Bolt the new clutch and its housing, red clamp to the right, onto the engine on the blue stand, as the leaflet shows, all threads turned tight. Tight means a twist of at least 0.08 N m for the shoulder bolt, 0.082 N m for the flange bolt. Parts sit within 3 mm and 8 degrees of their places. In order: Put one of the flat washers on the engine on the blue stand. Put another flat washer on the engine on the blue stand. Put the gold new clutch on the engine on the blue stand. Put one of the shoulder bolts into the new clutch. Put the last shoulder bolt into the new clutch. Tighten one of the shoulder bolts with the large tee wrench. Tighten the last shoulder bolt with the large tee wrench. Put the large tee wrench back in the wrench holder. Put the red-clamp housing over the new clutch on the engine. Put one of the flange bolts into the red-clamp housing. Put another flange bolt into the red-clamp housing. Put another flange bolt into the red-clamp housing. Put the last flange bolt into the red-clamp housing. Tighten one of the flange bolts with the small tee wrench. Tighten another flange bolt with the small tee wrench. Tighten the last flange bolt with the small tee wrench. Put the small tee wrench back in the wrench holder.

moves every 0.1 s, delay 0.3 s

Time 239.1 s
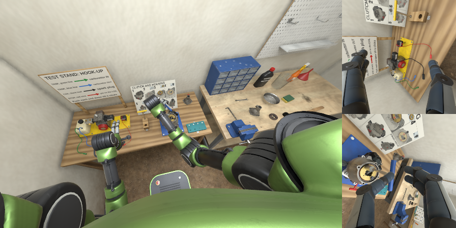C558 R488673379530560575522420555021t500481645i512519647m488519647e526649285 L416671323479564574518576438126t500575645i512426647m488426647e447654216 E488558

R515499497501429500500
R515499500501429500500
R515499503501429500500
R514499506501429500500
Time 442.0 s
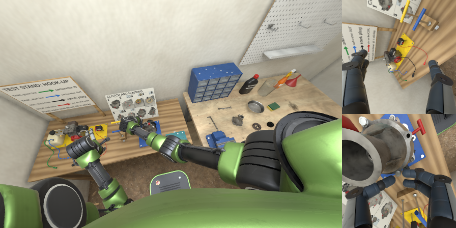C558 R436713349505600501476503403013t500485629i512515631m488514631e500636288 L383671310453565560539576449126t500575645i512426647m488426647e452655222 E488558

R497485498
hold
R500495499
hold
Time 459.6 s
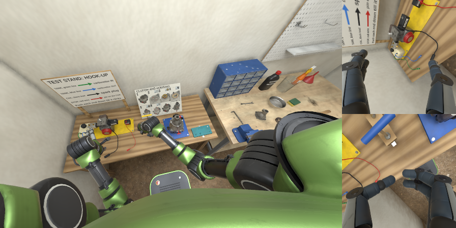C558 R453706336499600504596502470013t500484630i512515630m488514630e537654272 L385671311454565561540576449126t500575645i512426647m488426647e454655223 E488558

hold
hold
hold
hold
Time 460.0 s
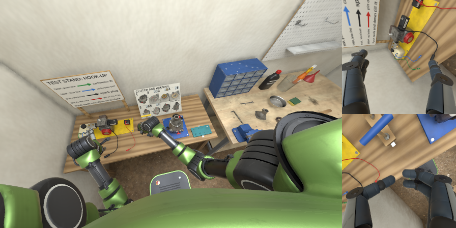C558 R451706335499600504596502471013t500484630i512515630m488514630e533654271 L383671310453565560539576449126t500575645i512426647m488426647e450655222 E488558

hold
hold
hold
hold
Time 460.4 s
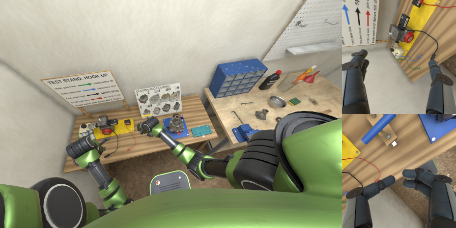C558 R452706336499600504596502471013t500484630i512515630m488514630e535654272 L384671310453565560540576449126t500575645i512426647m488426647e452655223 E488558

R502499499501499501500m500501500
R509498500506494506500
R520496503512487512500
R539493507519475513500
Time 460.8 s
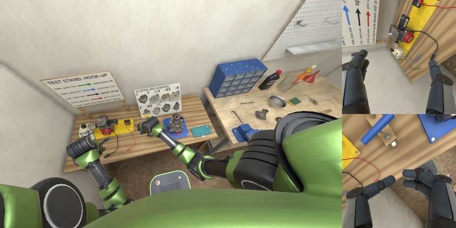C558 R451706335499600504596502471013t500484630i512515630m488514630e534654271 L383671310453565560539576449126t500575645i512426647m488426647e451655222 E488558

R555489511524464511500
R566487514528457505500
R570485516530454499500
R570485517529453491500
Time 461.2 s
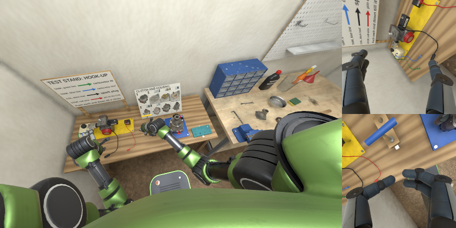C558 R460705337486598517598516490014t500484630i512515630m488515630e546656262 L383671310453565560539576449126t500575645i512426647m488426647e452655222 E488558

R570484517528453484500
R570485517526454478500
R571486517525456473500
R572487518524458469500
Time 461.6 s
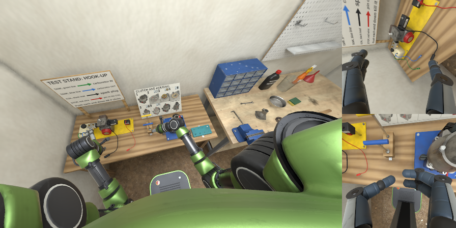C558 R479701343474590536591511539014t500484630i512515630m488515630e551656255 L383671311453565560539576449126t500575645i512426647m488426647e451655223 E488558

R573490518522459465500
R572497517520460462500
R571506517517460460500
R568519517512461458500
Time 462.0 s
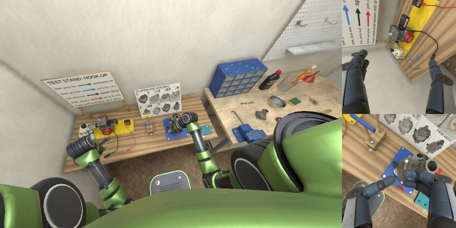C558 R503696349475583550557471577014t500484630i512515630m488515630e551656253 L383671310453565560539576449126t500575645i512426647m488426647e451655223 E488558

R565529516506461457500
R563537516501460457500
R562540516497459458500
R562541517493458460500
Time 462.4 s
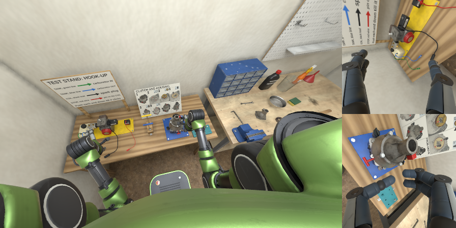C558 R526697356484580558498441581014t500484630i512515630m488515630e550656254 L383671310453565560539576449126t500575645i512426647m488426647e451655223 E488558

R561540517489457462500
R562540518483455467500
R562540518477453472500
R563540518473451478500
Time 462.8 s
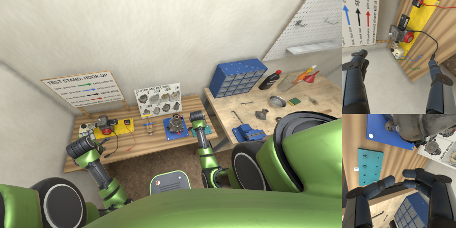C558 R548710361496585553437457565014t500484630i512515630m488515630e549656258 L383671310453565560539576449126t500575645i512426647m488426647e451655223 E488558

R561539518472451484500
R553533516473457492500
R542525513475466498500
R527514508483479500500
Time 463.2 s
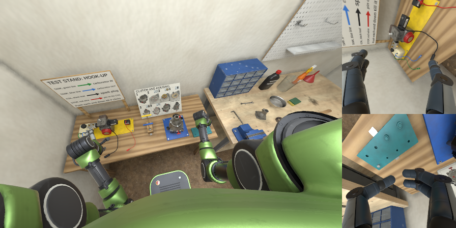C558 R568724367502595531403494524014t500484630i512515630m488515630e549655269 L383671310453565560539576449126t500575645i512426647m488426647e451655223 E488558

hold
hold
R500498499500499499500
R500498499
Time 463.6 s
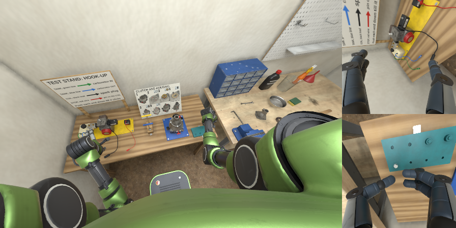C558 R583735371499600501402500480014t500484630i512515630m488515630e554651286 L383671310453565560539576449126t500575645i512426647m488426647e451655222 E488558

hold
R500502500
R499507501
R499514501
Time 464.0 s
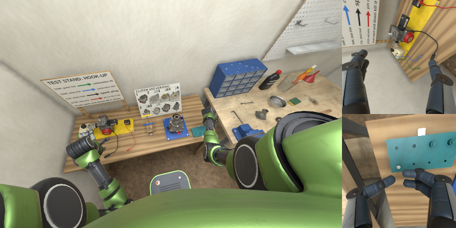C558 R584735371500600500402500478014t500484630i512515630m488515630e554651286 L383671310453565560539576449126t500575645i512426647m488426647e451655222 E488558

R498521501
R498523501
R498521501
R499516499
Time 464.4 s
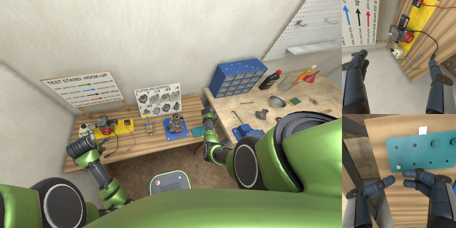C558 R584737371500600500402500478014t500484630i512515630m488515630e554651288 L383671310453565560539576449126t500575645i512426647m488426647e451655222 E488558

R500511499
R500506499
hold
R500500499
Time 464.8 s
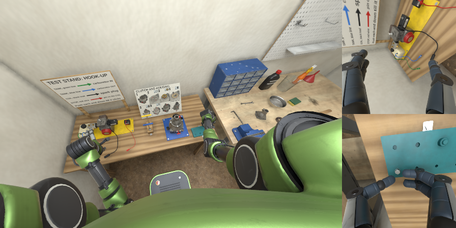C558 R583745372500600500402500478014t500484630i512515630m488515630e555649293 L383671310453565560539576449126t500575645i512426647m488426647e451655222 E488558

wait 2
Rt500506499i500495500m500495500
hold
Ri500495500
Rt500505500i500495500m500495500
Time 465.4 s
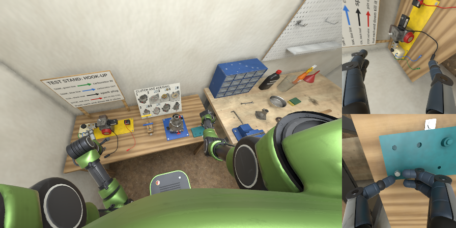C558 R583746372500600500402500478014t500484630i512515630m488515630e555649293 L383671310453565560539576449126t500575645i512426647m488426647e451655222 E488558

Rt500504500i500495500m500495500
Rt500504500i500495500m500495500
Rt500501499i500499499m500500499
Rt500502498i500498498m500501499
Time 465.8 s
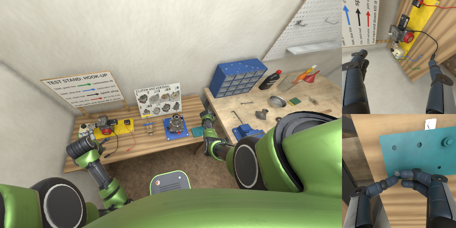C558 R583746372500600500402500478002t500490629i512509631m488510630e555649293 L383671310453565560539576449126t500575645i512426647m488426647e451655222 E488558

hold
hold
hold
hold
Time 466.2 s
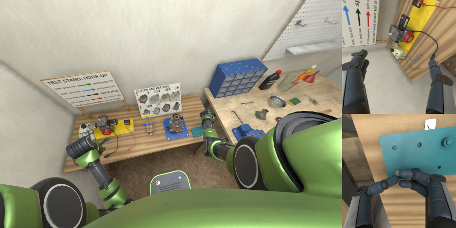C558 R583746372500600500402500478000t500491629i512509631m488507630e555649293 L383671310453565560539576449126t500575645i512426647m488426647e451655222 E488558

hold
R499499499
hold
hold
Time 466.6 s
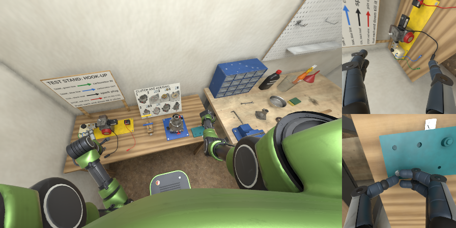C558 R583746372500600500402500478000t500491629i512509631m488508630e555649293 L383671310453565560539576449126t500575645i512426647m488426647e451655222 E488558

R500498499
R500496499
R500493499
R500490499
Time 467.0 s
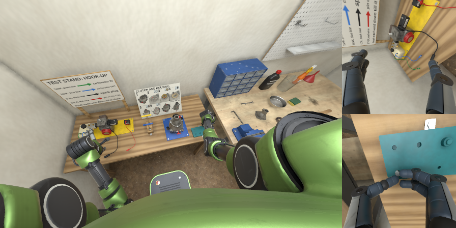C558 R583746372500600500402500478000t500491629i512509631m488508630e555649293 L383671310453565560539576449126t500575645i512426647m488426647e451655222 E488558

R500485499
R500482499
R499482499
R500486499
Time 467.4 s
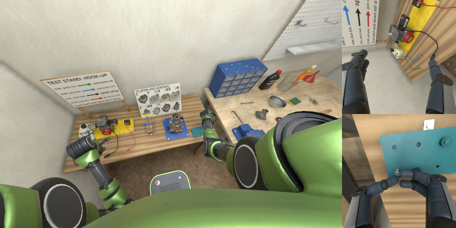C558 R583744372500600500402500478000t500491629i512509631m488508630e554650291 L383671310453565560539576449126t500575645i512426647m488426647e451655222 E488558

R500491499
hold
hold
hold
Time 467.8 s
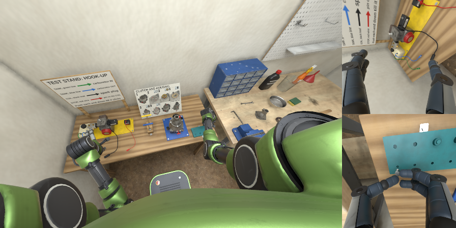C558 R583739372500600500402500478000t500491629i512509631m488508630e554650289 L383671310453565560539576449126t500575645i512426647m488426647e451655222 E488558

R493496500500501500500
R485490501500502501500
R470482504500504501500
R457474506500506502500
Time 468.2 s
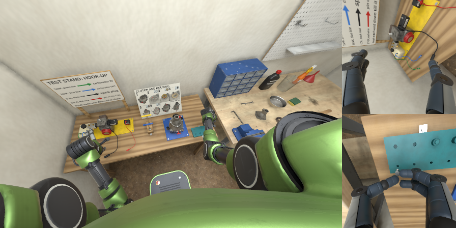C558 R583738372500600500402500479000t500491629i512509631m488508630e554651289 L383671310453565560539576449126t500575645i512426647m488426647e451655222 E488558

R447468507500507502500
R442465508500508502500
R440464508500508502500
R439464509500509502500
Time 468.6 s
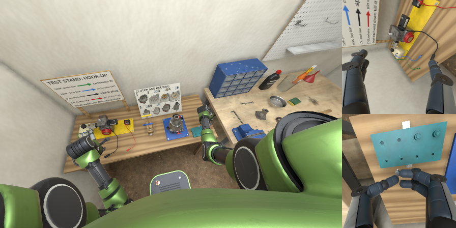C558 R570731374499600500401499484000t500491629i512509631m488508630e550651288 L383671310453565560539576449126t500575645i512426647m488426647e451655222 E488558

R439463509499509502500t500501500i500497498
R440463509499508503500
R440464508499508503500
R439466508499508503500
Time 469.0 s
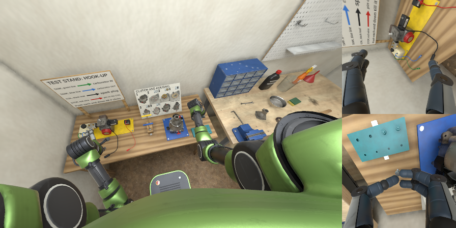C558 R550719377497600501400497494000t500491629i512509631m488508630e545650291 L383671310453565560539576449126t500575645i512426647m488426647e451655222 E488558

R437472509499509502500
R436479509499509502500
R439489508499508502500
R445496505499507502500
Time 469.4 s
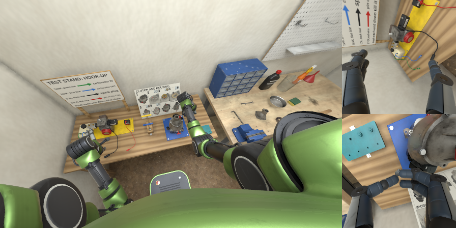C558 R532708380495600501400495503000t500491630i512509630m488508630e540648295 L383671310453565560539576449126t500575645i512426647m488426647e451655222 E488558

R460505500499505502500
R475510495
R489512492
R497509492
